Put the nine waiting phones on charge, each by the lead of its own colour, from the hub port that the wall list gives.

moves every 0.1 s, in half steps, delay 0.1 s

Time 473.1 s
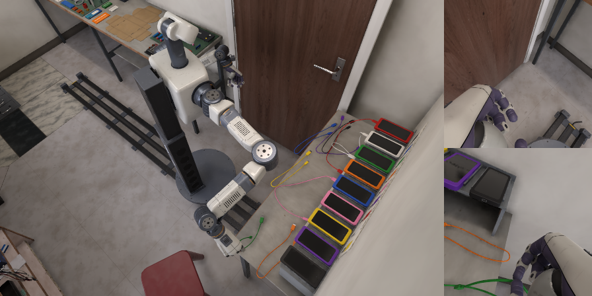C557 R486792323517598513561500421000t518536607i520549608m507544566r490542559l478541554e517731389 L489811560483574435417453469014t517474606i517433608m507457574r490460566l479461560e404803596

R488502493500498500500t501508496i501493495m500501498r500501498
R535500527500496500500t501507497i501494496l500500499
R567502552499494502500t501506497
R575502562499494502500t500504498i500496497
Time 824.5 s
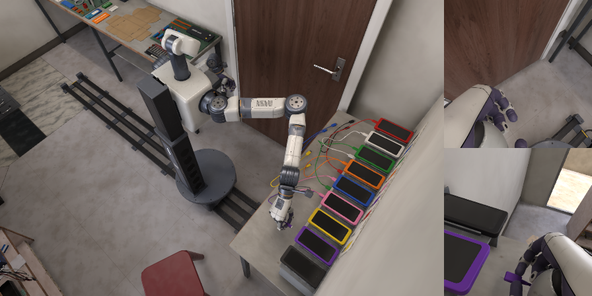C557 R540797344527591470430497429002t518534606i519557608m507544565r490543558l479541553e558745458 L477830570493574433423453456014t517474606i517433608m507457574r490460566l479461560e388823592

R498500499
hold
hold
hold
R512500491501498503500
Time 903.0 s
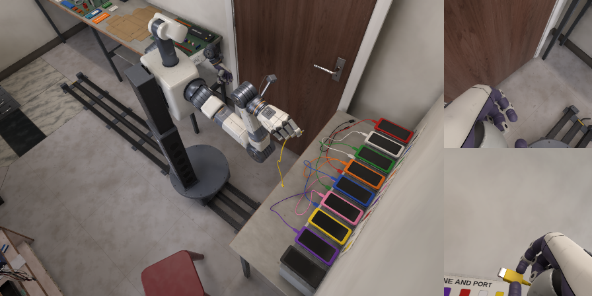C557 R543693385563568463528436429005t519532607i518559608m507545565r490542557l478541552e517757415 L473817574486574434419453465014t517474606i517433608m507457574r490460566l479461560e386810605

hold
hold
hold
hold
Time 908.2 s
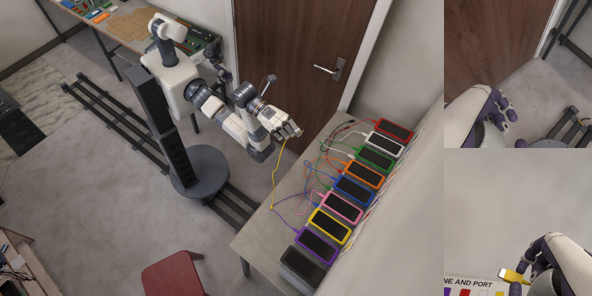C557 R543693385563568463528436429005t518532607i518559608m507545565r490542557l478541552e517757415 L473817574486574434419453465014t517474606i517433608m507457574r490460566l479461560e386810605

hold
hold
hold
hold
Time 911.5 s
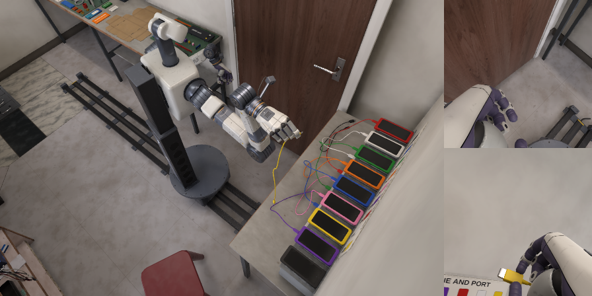C557 R541693383563569464529436429005t518532607i518559608m507545565r490542557l478541552e517756414 L473817574486574434419453465014t517474606i517433608m507457574r490460566l479461560e386810605

R456498440503496502500
R458500441503496502500t499502498
R458500441503496502500t498502498
R459500439t499503498i501495497
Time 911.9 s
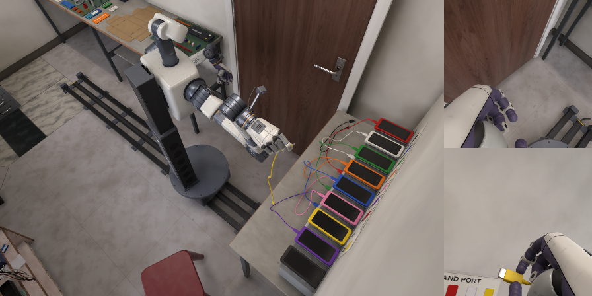C557 R533693371563571468532438428005t518532607i518559608m507545565r490542557l478541552e516752412 L473817574486574434419453465014t517474606i517433608m507457574r490460566l479461560e386810605

R457502438503498499500
R457506438504496500500t499502499
R458510441503496502500
R458516441503496502500
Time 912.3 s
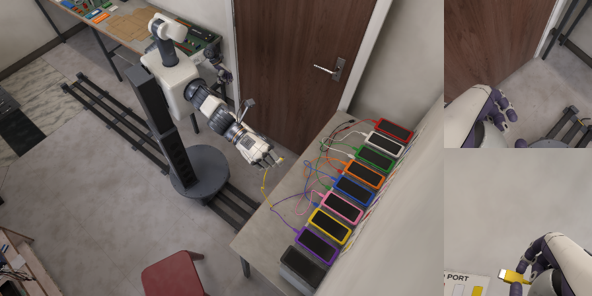C557 R524694358564572472534441427005t518533606i519559608m507545565r490542557l478541552e514746410 L473817574486574434419453465014t517474606i517433608m507457574r490460566l479461560e386810605

R458532441503496502500t500503498i501494497m500500499l500501499
R459548442503498502500t500502498i501495497
R468564452503498502500t500503498i501494497r500501499
R478572469502500504500t500504498
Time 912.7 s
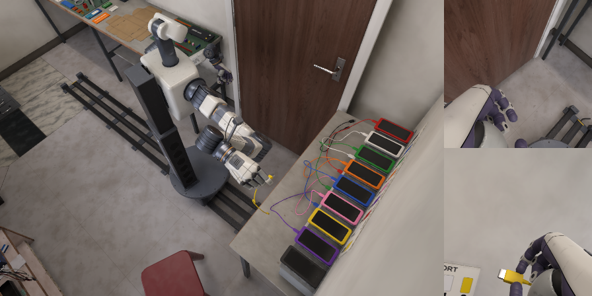C557 R516700346564573476537443427005t518533606i519559608m507545564r490542557l478542552e512742407 L472817574486574434419453465014t517474606i517433608m507457574r490460566l479461560e386810605

R499580497507502511500i501493496m500500499e515538518
R519584523513506517500r500500499
R532586537517510519500t500503498i501494497
R535586543518514517500t500502499i501495498
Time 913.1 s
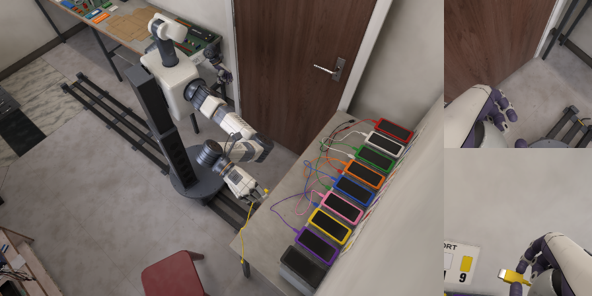C557 R514716344558578479540450423005t518533606i519559608m507545563r490543557l478542551e515749411 L472817574486574434419453465014t517474606i517433608m507457574r490460566l479461560e386810605

R534586545517518514500t500503498i501494497
R533584547517520510500t500504498
R534582549517522507500t500505497i501493496
R534582549515526506500i501492495
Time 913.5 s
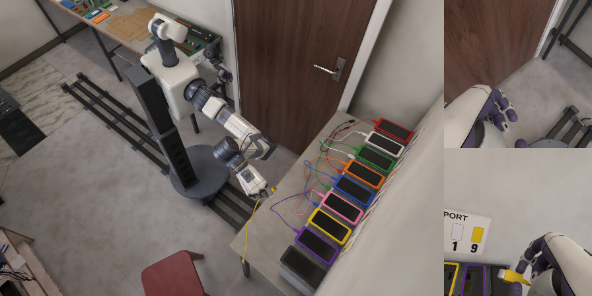C557 R522737355547586483533465412005t518533606i519559608m507545563r490543556l478542551e522768426 L473817574486574435419453465014t517474606i517433608m507457574r490460566l479461560e386810605

R535582548516528504500t500506497i501491495
R535584548516530504500t500505498i501493496
R533582542514530503500t500504498e493570584
R531582539513534501500t500502499i501496498e488566585
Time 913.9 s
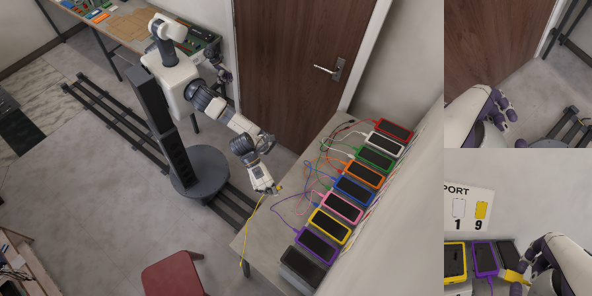C557 R528752364542589484517475405004t518533606i519559608m507545563r490543556l478542551e523779440 L473817574486574435419453465014t517474606i517433608m507457574r490460566l479461560e386810605

R529580533513534501500m500500501
R530576529513534501500r500500501l501500501
R528574523512536500500m500500502
R526570519510538499500
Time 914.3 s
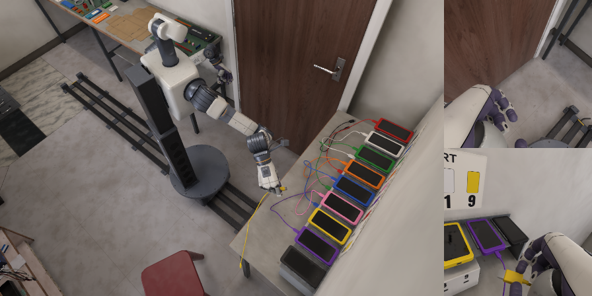C557 R534769371537591483493484402005t518533607i519559608m507545564r490543556l478542551e521791457 L473817574486574434419453465014t517474606i517433608m507457574r490460566l479461560e386810605

R525570517510536499500
R526570515510536499500e490516550
R528574511508536498500
R528578507508538498500
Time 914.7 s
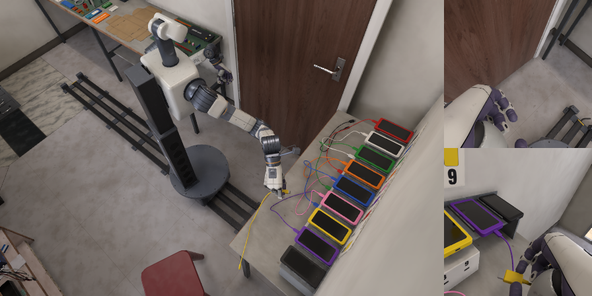C557 R539784375533592480468491406005t518533607i519559608m507545565r490543557l479542552e519795470 L473817574486574434419453465014t517474606i517433608m507457574r490460566l479461560e386810605

R526584499505538499500
R527590490504536498500
R529592482501534498500
R529592477500532500500e495506485
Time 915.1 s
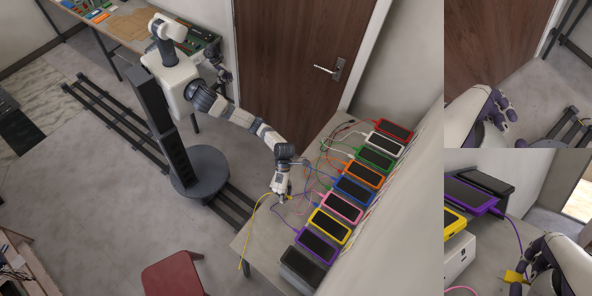C557 R545801375529593476444496417005t518533607i519559608m507545565r490543557l479542552e518797476 L473817574486574434419453465014t517474606i517433608m507457574r490460566l479461560e386810605

R521582471500520500500e492510474
R513570466t500503498i500495497
R506544457i500494497m500500499
R503522455t500504497m500500498r500500499l500500499
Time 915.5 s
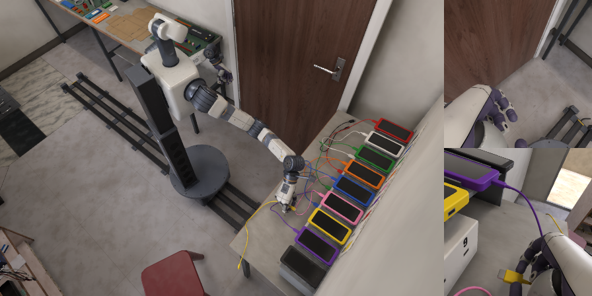C557 R549819369525593472432496427005t518533606i519559608m507545565r490543557l479542552e516798472 L473817574486574434419453465014t517474606i517433608m507457574r490460566l479461560e386810605

R500506468t500505497i501493496
Rt500503498i501495497
Rt500502499
Rm500500501r500500501l500500501
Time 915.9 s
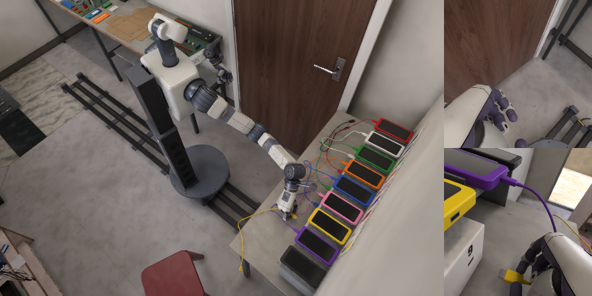C557 R550822362525593472432496427005t518533606i518559608m507545563r490543557l478542551e516798466 L473817574486574434419453465014t517474606i517433608m507457574r490460566l479461560e386810605

hold
Ri501496498m500500502
hold
hold
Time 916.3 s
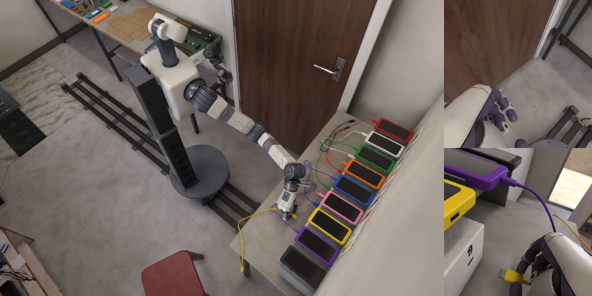C557 R549822362525593472432496427005t518533606i518559608m507545564r490543558l478542552e516798466 L473817574486574434419453465014t517474606i517433608m507457574r490460566l479461560e386810605

R500500500
hold
R500490507
R501468522
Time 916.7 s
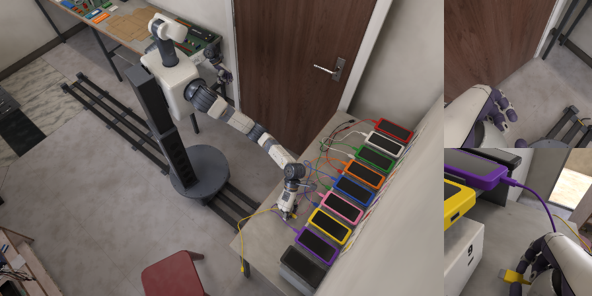C557 R550822362525593472432496427005t518533606i518559608m507545565r490543558l478542552e516798466 L473817574486574434419453465014t517474606i517433608m507457574r490460566l479461560e386810605

R502452536
R502448540
R509454544500498500500
R517460547502496501500
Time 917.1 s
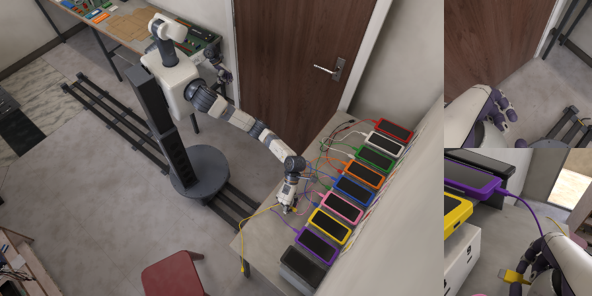C557 R550813369525593472432496427005t518533606i518559608m507545565r490543558l478542552e518796471 L473817574486574434419453465014t517474606i517433608m507457574r490460566l479461560e386810605

R525468549502494501500
R531476550500492500500
R536482550500490500500
R538486550500488500500
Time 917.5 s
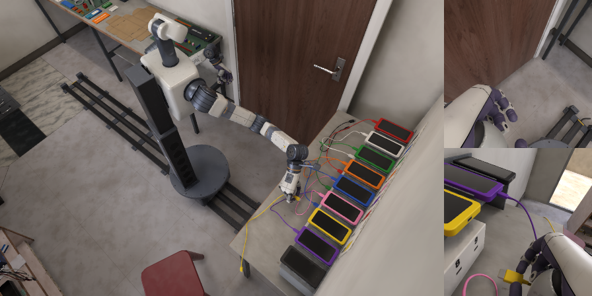C557 R555806379526593473435496424005t518533606i518559608m507545565r490543558l478542552e520794478 L473817574486574434419453465014t517474606i517433608m507457574r490460566l479461560e386810605

R538486550500488500500
R538488550500490500500
R540486551500490500500
R540488551500490500500
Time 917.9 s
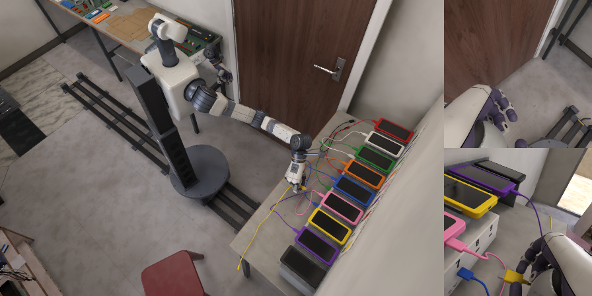C557 R562803389528593475441496419005t518533606i518560608m507545565r490543558l478542552e520793485 L473817574486574434419453465014t517474606i517433608m507457574r490460566l479461560e386810605

R538488547500490500500
R533490542500490500500
R524492530500492500500
R512496516
